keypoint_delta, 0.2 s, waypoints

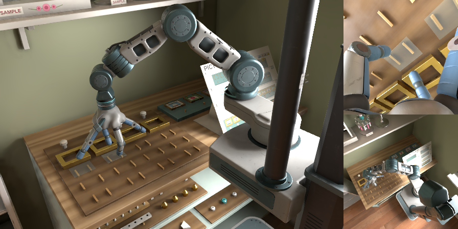R -227 586 856, 1 100 0, -60 0 80, 59, tips 0 -39 158, 124 0 138, 0 39 158, -124 0 138. Base. Camera 645, -2 48 88, 100 4 0

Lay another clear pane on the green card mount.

R498512497499499500499499500t500501500i500500500m500500500r500500500 B500500500
